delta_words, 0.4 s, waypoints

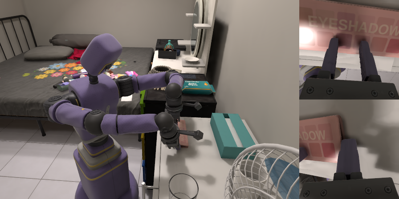R 109 531 538, 35 89 28, -11 34 -94, 0. L 111 516 641, 11 99 -1, -8 0 -100, 30. Camera 548, 0 51 86, 100 0 0

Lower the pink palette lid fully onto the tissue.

R down 1 near 4 tipaway 0 L left 1 down 7 tipaway 0
